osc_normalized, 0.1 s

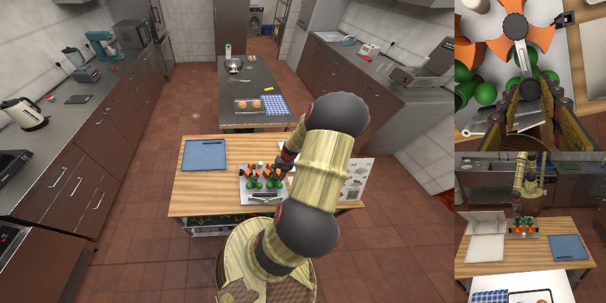R 340 -318 963, 0 0 -100, -56 -83 0, 30. Base. Camera 44 156 1792, 57 -26 -78, -42 -91 0

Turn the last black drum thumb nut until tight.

[0.000, 0.000, 0.000, 0.000, 0.000, 0.000, 0.32, 0.000, 0.000, 0.000]
